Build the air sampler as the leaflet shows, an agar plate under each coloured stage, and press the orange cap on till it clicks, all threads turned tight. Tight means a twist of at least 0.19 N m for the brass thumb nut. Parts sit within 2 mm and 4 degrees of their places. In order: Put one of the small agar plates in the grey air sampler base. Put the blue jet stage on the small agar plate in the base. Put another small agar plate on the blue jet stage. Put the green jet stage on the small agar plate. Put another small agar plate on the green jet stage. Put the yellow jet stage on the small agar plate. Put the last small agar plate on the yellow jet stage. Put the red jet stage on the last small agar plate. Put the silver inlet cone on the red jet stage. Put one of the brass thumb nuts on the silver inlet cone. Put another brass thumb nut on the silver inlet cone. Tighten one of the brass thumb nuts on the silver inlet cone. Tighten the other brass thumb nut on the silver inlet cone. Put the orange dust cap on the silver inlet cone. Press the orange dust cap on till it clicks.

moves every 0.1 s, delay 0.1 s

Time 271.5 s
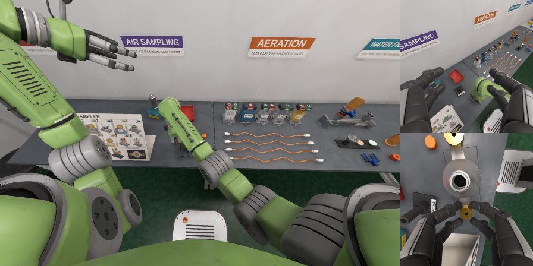C555 R468658349500600500517500402013t519486647i518514647m482514647r482486647e514606287 L441544352556557560573500432085t518550647i518450647m482450647r482550647e425576282

R502501499500446500500t500505500m500495500
R502500499500466500500t500505500i500495500m500495500r500505500
R502499499500491501500t500505500i500495500m500495500r500505500
R502499499501522501500t500505500i500495500m500495500r500505500
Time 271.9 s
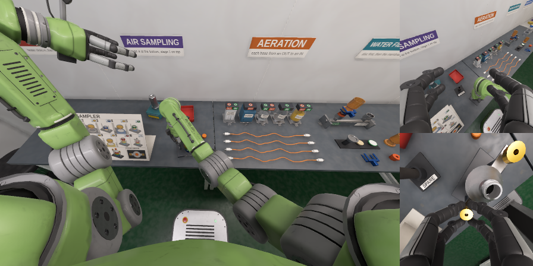C555 R468659349500600500572500430001t519492647i518509647m482509647r482491647e514608287 L441544352556557560573500432085t518550647i518450647m482450647r482550647e425576282

R503500499501546500500t500506497i500492496m500491496r500508496
R502499499500556500500t500518490i500474485m500474485r500525485
R502499499500558500500t500528482i500461472m500461472r500538473
R502499499500558500500t500530479i500459468m500458467r500540468
